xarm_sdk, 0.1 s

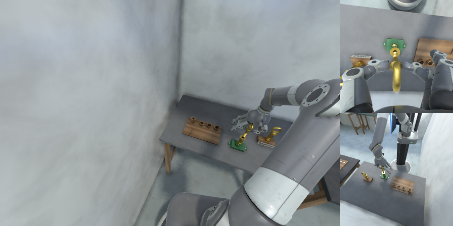R 593 -255 200, 1 4 -100, 22 98 4, 26, tips 0 -27 158, 30 95 176, 0 22 160, -30 94 177. Base. Camera 19 167 906, 68 9 -73, 13 -99 0
arm.set_servo_cartesian([593.2, -254.5, 200.0, 177.8, 0.0, 167.5])
arm.set_gripper_position(144)
arm.move_thumb(0.0, -27.2, 157.5)
arm.move_index(30.3, 95.0, 175.9)
arm.move_middle(0.0, 21.9, 159.7)
arm.move_ring(-30.3, 94.4, 176.5)
base.move(0.0, 0.0, 0.0)

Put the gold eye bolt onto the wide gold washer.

arm.set_servo_cartesian([593.3, -254.6, 193.8, 177.8, 0.1, 167.4])
arm.set_gripper_position(61)
arm.move_thumb(0.0, -18.4, 153.4)
arm.move_index(30.3, 95.3, 175.9)
arm.move_middle(0.0, 9.0, 153.5)
arm.move_ring(-30.3, 94.3, 176.6)
base.move(0.2, 0.0, 0.0)
